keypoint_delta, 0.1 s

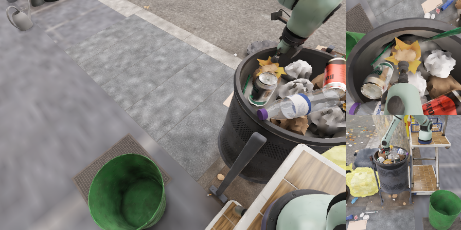R 319 444 503, -10 98 16, 84 0 55, 40. Camera 1368, -6 83 55, 100 7 0

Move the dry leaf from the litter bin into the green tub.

R499504502504501497504501497
